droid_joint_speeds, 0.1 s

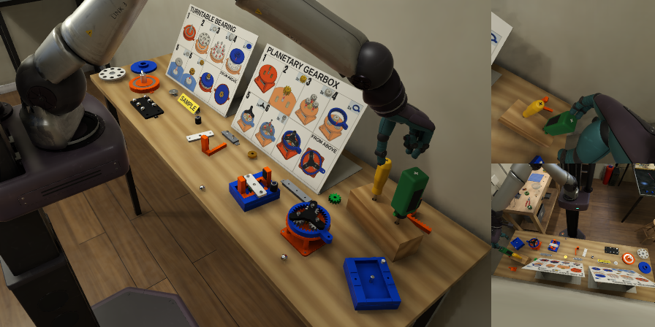R joints 33 47 -13 74 40 28 -58, 593 -400 273, -4 -14 -99, 97 -23 -1, 62, tips 15 9 125, 24 86 125, 6 86 125, -10 40 66, -22 39 60. Torso joints 855. Base. Camera -17 -722 762, 44 63 -64, 82 -58 0

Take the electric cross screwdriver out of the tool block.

[0.05, 0.32, 0.02, -0.40, -0.04, 0.06, 0.00, 0.35, 0.000, 0.000, 0.000, 0.000, 0.000, 0.000, 0.000, 0.000, 0.000, 0.000, 0.000, 0.000, 0.000, 0.000, 0.000, 0.000, 0.000, 0.000, 0.00]
